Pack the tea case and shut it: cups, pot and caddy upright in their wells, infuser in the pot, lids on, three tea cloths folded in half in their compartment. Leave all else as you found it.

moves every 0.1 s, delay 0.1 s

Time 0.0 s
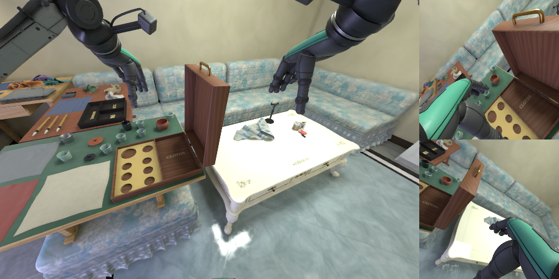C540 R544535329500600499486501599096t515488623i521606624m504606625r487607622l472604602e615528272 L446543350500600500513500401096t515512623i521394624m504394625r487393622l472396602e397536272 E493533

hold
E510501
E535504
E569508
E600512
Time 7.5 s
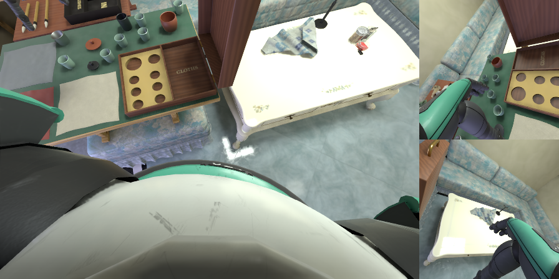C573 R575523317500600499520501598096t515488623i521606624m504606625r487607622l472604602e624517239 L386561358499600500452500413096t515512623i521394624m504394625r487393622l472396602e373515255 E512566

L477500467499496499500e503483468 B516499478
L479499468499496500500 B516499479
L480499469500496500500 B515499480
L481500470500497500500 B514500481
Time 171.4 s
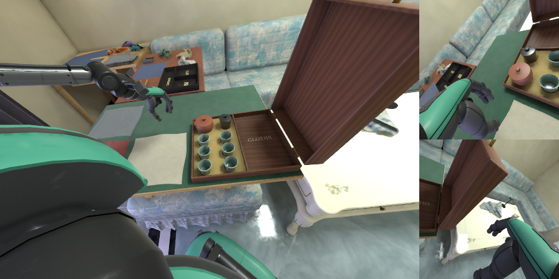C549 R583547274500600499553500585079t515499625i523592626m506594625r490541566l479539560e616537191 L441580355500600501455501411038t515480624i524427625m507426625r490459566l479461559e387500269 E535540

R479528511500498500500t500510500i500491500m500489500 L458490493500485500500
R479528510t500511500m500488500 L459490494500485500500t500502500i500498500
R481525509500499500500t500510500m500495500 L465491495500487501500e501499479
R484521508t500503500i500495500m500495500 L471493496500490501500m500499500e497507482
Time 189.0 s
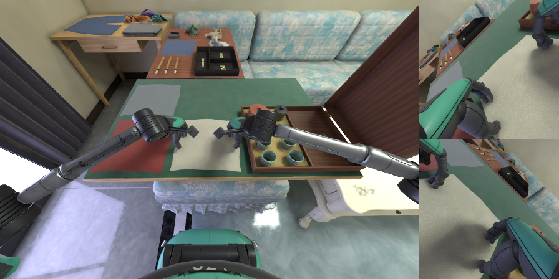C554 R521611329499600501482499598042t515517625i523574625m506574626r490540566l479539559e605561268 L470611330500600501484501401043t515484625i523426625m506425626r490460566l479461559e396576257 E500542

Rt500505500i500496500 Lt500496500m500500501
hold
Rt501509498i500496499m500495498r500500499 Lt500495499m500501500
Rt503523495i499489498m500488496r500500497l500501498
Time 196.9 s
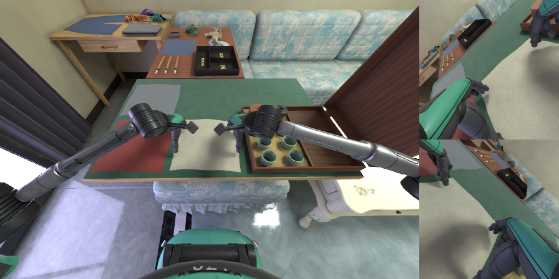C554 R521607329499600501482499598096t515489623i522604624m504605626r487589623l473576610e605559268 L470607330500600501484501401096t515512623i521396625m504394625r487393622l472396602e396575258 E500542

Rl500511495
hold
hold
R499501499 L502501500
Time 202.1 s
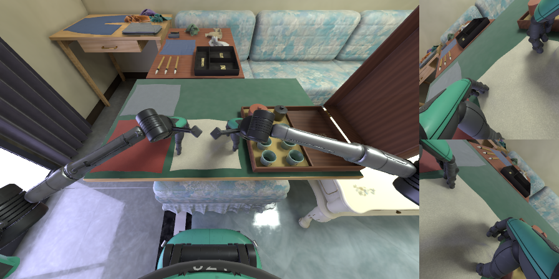C554 R519611328500600499482501598063t515511625i521584626m504592626r488589621l472590609e604561269 L472611330500600501484501401096t515512623i521396625m504394625r487393622l472396602e398577258 E500542

Rt500494499i500506499r500503500l501501500
Rt500492500i500507500r500504500
Rt500492500l501502500 Lm500498499
Rt500495500i500501500m500499500r499500500l500501500
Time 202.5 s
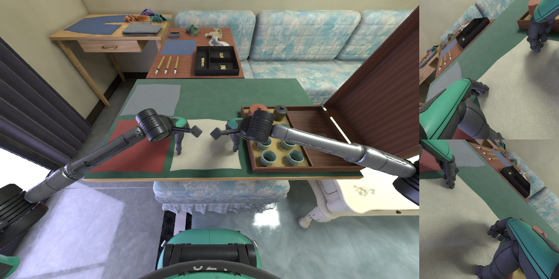C554 R519611328500600500482500598071t515505625i521590626m504591625r488591621l473591609e604561269 L472611330500600501484501401096t515512623i521396625m505394625r487393622l472396602e398577258 E500542

Rt500497500i500501500r500499500 Lm499498500
Rt501506500i500497500m500498500r500495500l499497501
Rt501515500i500493501m500496500 L500501500
Rt501523498i500489500m500494499
Rt502532495i500484499m500490499r500497500l500498500
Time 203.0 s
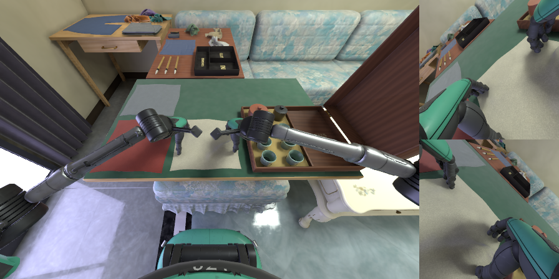C554 R519611328500600500482500598065t515508625i521587626m504590625r488587621l472589609e603561269 L472611330500600501484501401096t515512623i521396625m504393625r487393622l472396602e398577258 E500542

Rt502526495i500487498m500490499r500495500l500495500
Rt501514497m500492500r500494500l500496500
Rt499495501i500501500m500498500r500497500 Lm500499500
Rt499480504i500509501m500504501r500502500l500503500
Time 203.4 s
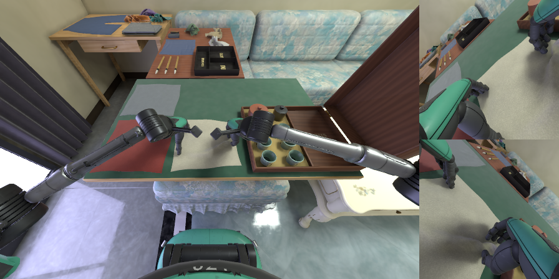C554 R519611328500600500482500598026t517535621i521573624m504580625r488582621l472584609e604561269 L472611330500600501484501401096t515512623i521396625m504393625r487393622l472396602e398577258 E500542

Rt499474504i500513501m500506501r500505500l500504500
Rt499480502
Rt499483500i500506500m499504500
Rt499486500i500502500l501501500
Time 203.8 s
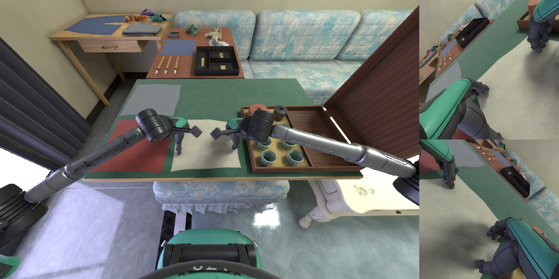C554 R519611328500600500482500598055t515515625i521585625m504585626r488586622l472588609e604561269 L472611330500600501484501401096t515512623i521396625m504393625r487393622l472396602e398577258 E500542

Rt500488499
Rt500491499i500499500m500501500
Ri500499500l500501500
Rt500506501i500498500m500499500r500495500l500496500
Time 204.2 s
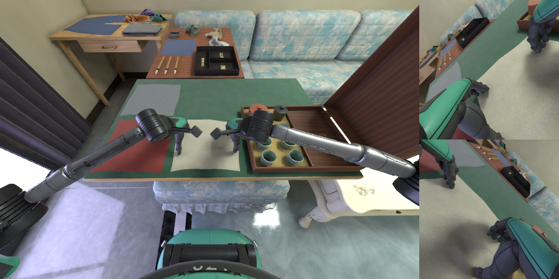C554 R519611328500600500482500598068t515503624i521586625m504586625r488586621l473589609e603561269 L472611330500600501484501401096t515512623i521396625m504393625r487393622l472396602e398577258 E500542

Rt501517501i500494500m500497500l500494500
Rt501525499i500490500m500494500
Rt502526498i500490500
Rt501519497i500493499m500494499r500496500l499497499 Lm501500501
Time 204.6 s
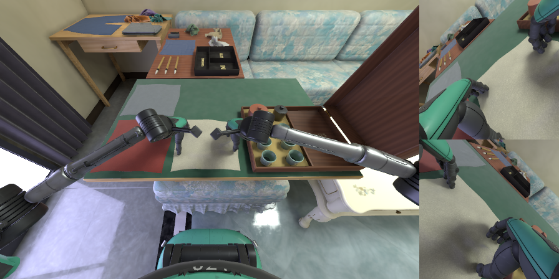C554 R519611328500600500482500598051t515515624i521579626m504582625r488582622l473582610e604561269 L472611330500600501484501401096t515512623i521396625m504393625r487393622l472396602e398577258 E500542

Rt501508498i500496499m500494499r500495500l500496500
Rt500496501i500500499m500498500r500498500l500499500
Rt499486503i500506501m500503501r500504500l500504500
Rt499482502i500509501m500506501r500507500l500505500 Lm500499500
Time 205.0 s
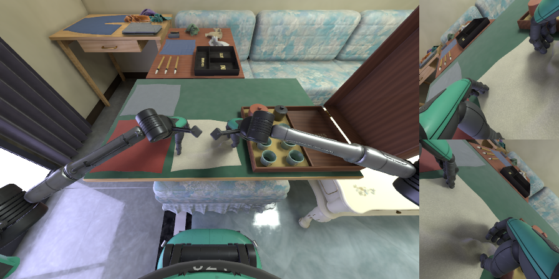C554 R519611328500600500482500598035t516526623i521575625m504578624r488578622l472580609e604561269 L472611330500600501484501401096t515512623i521396625m504394626r487393622l472396602e398577258 E500542

Rt499483501m500506501l500505500
Rt499484500m500503500l500503500
Rt500487500
Rt500490500m500502500
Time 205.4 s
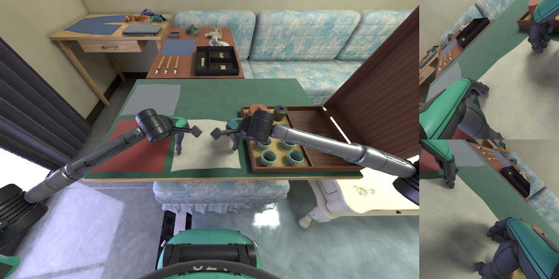C554 R519611328500600500482500598057t515511624i521584626m504583625r488584622l472586609e604561269 L472611330500600501484501401096t515512623i521396625m504394626r487393622l472396602e398577258 E500542

Rt500493500
hold
Rt500501500i500499500m500500501r500497500l500497500
Rt501509500i500496500m500498500r500494500l500494500
Rt501517499i500493499m500496499
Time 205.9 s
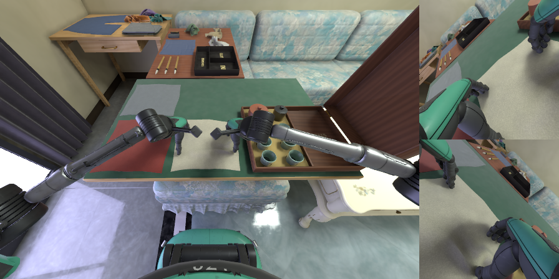C554 R519611328500600500482500598063t515505624i521584626m504583625r488584622l472586609e604561269 L472611330500600501484501401096t515512623i521396625m504394626r487393622l472396602e398577258 E500542

Rt501520498i500492499m500495499r500496500 Lm499499499
Rt501514499m500495500r500496500l500497500
Rt500497501i500504501m500502501r500504500l500504500
Rt499487501i500509501m500506501r500507500l500507500
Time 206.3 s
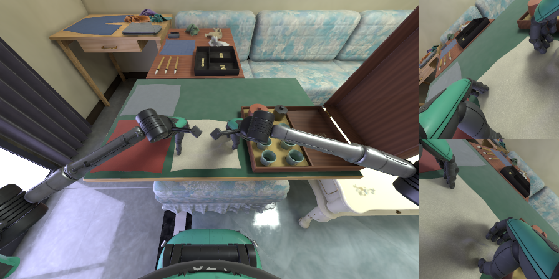C554 R519611328500600500482500598042t515520623i521576625m504578624r488578622l472580609e604561269 L472611330500600501484501401096t515512623i521396625m504393625r487393622l472396602e398577258 E500542

Rt499486500m500507500r500507500
Rt499486500i500504500m500504500 Lm500499501
Rt500489500
hold
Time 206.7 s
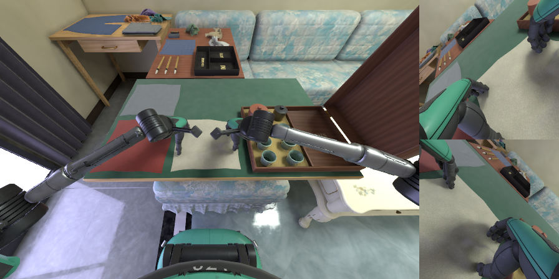C554 R519611328500600500482500598059t515510624i521584626m504584625r488584622l472587609e603561269 L472611330500600501484501401096t515512623i521396625m504393625r487393622l472396602e398577258 E500542

hold
Rt500498500 Lm500499500
hold
Rt501500500
Rt501501500
hold
Rt501502500
Rt501503500
hold
Rt501504500
Rt501505500
hold
Rt501505500m501501501
Rt501505500
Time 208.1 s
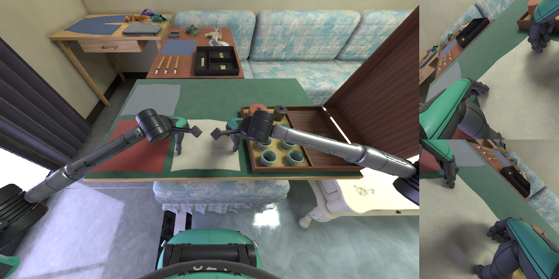C554 R519611328500600500482500598061t515509624i521584626m504584625r488584622l472587609e604561269 L472611330500600501484501401096t515512623i521396625m504393625r487393622l472396602e398577258 E500542

hold
Rt500504500
Lm501500500
hold
Rt500502500m500501500
hold
hold
hold
Lm500499501
Rt500501500
hold
hold
Rm499500500 Lm500499500
hold
hold
Rt500501500
Rt500501500
Rt501500500m501500500
Rt501500500
Rt500499500 Lm500499499
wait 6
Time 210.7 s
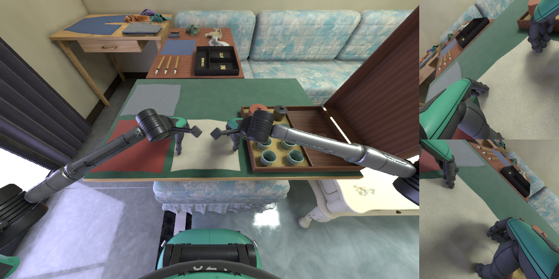C554 R519611328500600500482500598059t515510624i521584626m504583626r488584622l472587609e604561269 L472611330500600501484501401096t515512623i521396625m504394625r487393622l472396602e398577258 E500542

Rm500500501
Lm499499501
hold
hold
hold
Rm500501500
hold
Lm500498500
hold
Rm500501500
hold
hold
Lm500498500
Rt499499501
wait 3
Lm500498500
hold
Rt500498499
hold
hold
Rm500499500
hold
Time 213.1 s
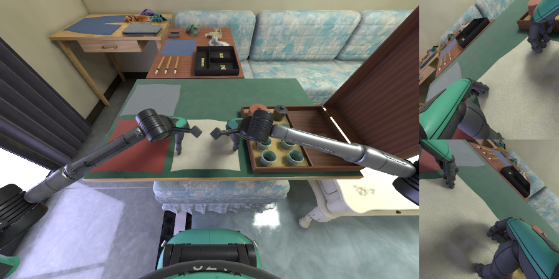C554 R519611328500600500482500598059t515510624i521584626m504584625r488584622l472587609e603561269 L472611330500600501484501401096t515512623i521396625m504394625r487393622l472396602e398577258 E500542

hold
hold
Rm500501500 Lm500498499
Rm500501500
Rm500501500
Rm500500501
Rm500500501
Rm500500501
Rm500500499
Lm500498500
Lm500498501
hold
Rm500500501
Ri500499500
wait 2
Rt501499501 Lt500498501i500501500m500501500r500502500l500501501
hold
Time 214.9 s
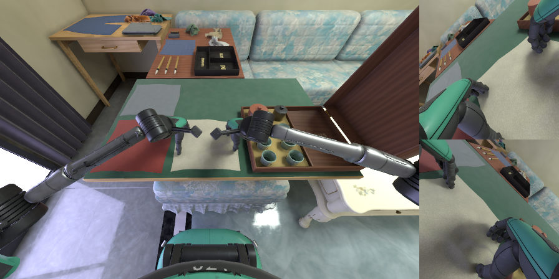C554 R519611328500600500482500598059t515510624i521584626m504584625r488584622l472587609e604561269 L472611330500600501484501401096t515512623i521396625m504394626r487393622l472396602e398577258 E500542

Rm500501500
Lm500502500
R500500500t500499500 L500500500500500500500t500497501i500497499m500501500r500503500l500501500
Lt500491502i500501500m500503500r500505500l500504502
Lt500485503i500504501m500505500r500505500
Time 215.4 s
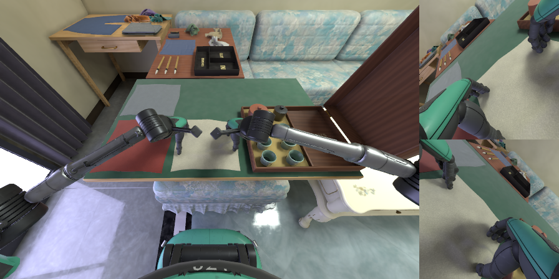C554 R519611328500600499482501598059t515510625i521584626m504584625r488584622l472587609e603561269 L472611330500600501484501401096t515511624i520400626m504395625r488396622l472398603e398577258 E500542

Rt500499499 Lt500482504i500506502m500507501r500504500l500503502
Lt500485503i500505501m500506501r500504500l500503502
Lt501490502i500503500
Lt501497501i500500499m500500499
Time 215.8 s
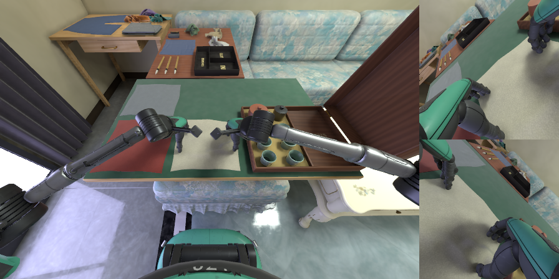C554 R519611328500600500482500598059t515510624i521584626m504584625r488584622l472587609e604561269 L472611330500600501484501401082t514500626i520406627m504401626r488402622l472401605e398577258 E500542

Rt500502500m500499500r500499500 Lt501499500i500498499m500499500r500501500
Rt500506500i500498500r500495500l500494500 Lt501485501i500505500m500503500r500501500l500501500
Rt501514499i500494499m500496499 Lt502466499i500516501m500509500
Rt501521498i500489499m500494499r500495500l500495500 Lt503455495i500522500m500512499r500501500
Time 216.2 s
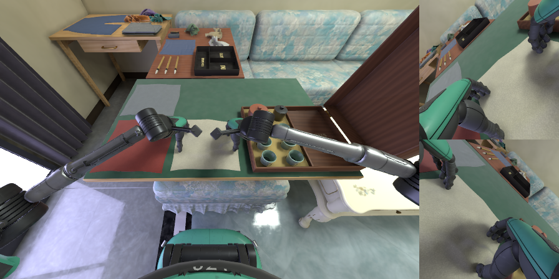C554 R519611328500600500482500598058t515511624i521583626m504584625r488583622l472585610e604561269 L472611330500600500484500401080t514499626i520407627m504402626r488404622l472404606e398577258 E500542

Rt501517498m500494499r500496500l500497500 Lt503459493i500518499m500510500r500502500l500501501
Rt499492501i500502501m500499501r500501500l500502500 Lt503468488i500515496m500513498r500505500l500504502
Ri500506501 Lt503472483i500529490m500530496r500510500l501509503
Lt501489493i500522493m500525497r500514500l501514502
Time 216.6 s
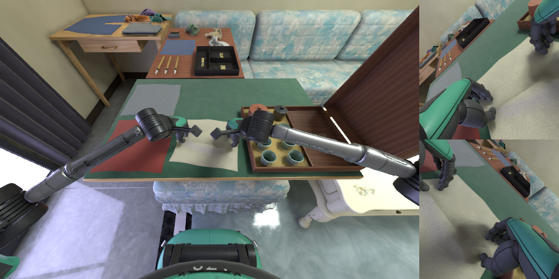C554 R519611328500600500482500598034t516528623i521574625m504578625r488578622l472580610e604561269 L472611330500600501484501401017t517454621i520428626m504416625r488406622l472405607e398577258 E500542

Rt500493500 Lt497532508i500490501m500503501r500516500l500515501
Rt500496500 Lt497538509i500482502m500485502r500507500l499504500
R500500500t500499500 L500500500t498536507i500480502m500483502r499500500l500499500
Lt498524502m500489501r500497500
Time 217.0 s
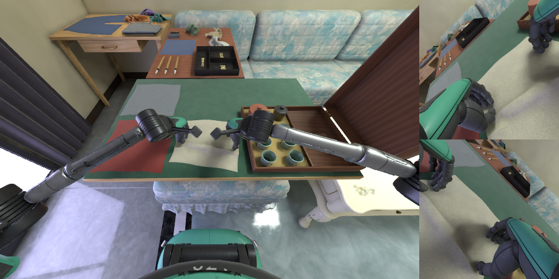C554 R519611328500600500482500598051t515514624i521580626m504579626r488580622l472583610e604561269 L472611330500600501484501401021t516467622i521431624m504430624r488423622l472421609e398577258 E500542

Lt499516501m500494501
Lt500513500
Lt500510500
Lt500507500
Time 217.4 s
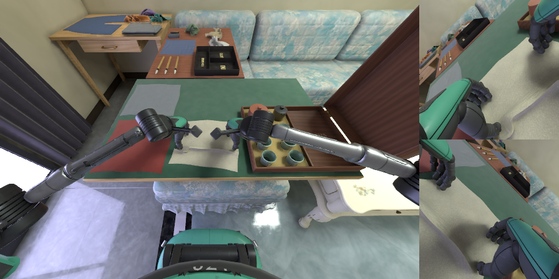C554 R519611328500600500482500598051t515514624i521580626m504579626r488580622l472583610e604561269 L472611330500600501484501401053t515488624i521420625m504420625r488420622l473418609e398577258 E500542

Lt500503500
Lt500501500
Lt500498500
R500499500 L500500500t500497500
R500495500 L500496500t500496500
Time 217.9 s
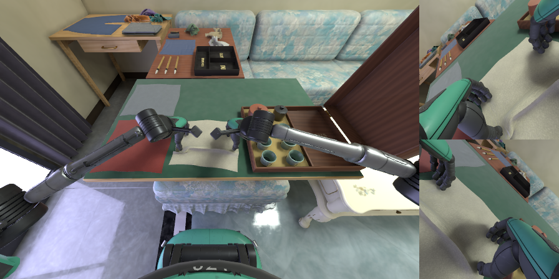C554 R519611328500600500482500598051t515514624i521580626m504579626r488580622l472583610e604561269 L472611330500600501484501401058t515493624i521420625m504420625r488420622l473418609e398577258 E500542

R500492500 L500491500t500495500
R500489500 L500487500t500495500m500501500
R500489500 L500486500
R500492500 L500489500
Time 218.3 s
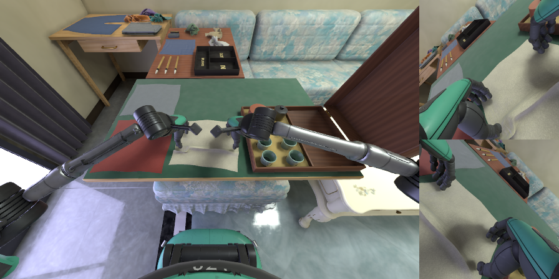C554 R519608328500600500482500598051t515513624i521580626m504580626r488580622l472583610e604560269 L472608330500600501484501401054t515488624i521420625m504419626r488420622l473418609e398576258 E500542

R500495500t500497500i500503500m500503500r500503500l501503500 L500492500t500503500i500496500m500497500r500495500l500495500
R500497500t500492500i500509500m500509500r500509500l501506500 Lt500509500i500490500m500491500r500490500l500493500
Rt500486500i500514500m500514500r500514500l501509499 Lt500515500i500485500m500486500r500485500l500490498
Rt500483500i500516500m500517500r500515500l500511496 Lt500518500i500483500m500483500r500483500l500489496
